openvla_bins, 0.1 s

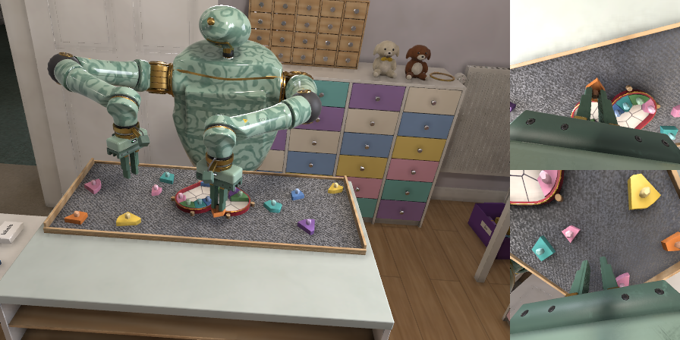R -358 5 1239, -6 86 50, -52 40 -75, 20. L -97 91 1141, -6 86 50, -88 -28 37, 13. Base. Camera 734, 6 -86 -51

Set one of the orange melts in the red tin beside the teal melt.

128 128 128 128 128 128 46 117 119 138 127 140 135 20 128 128 128
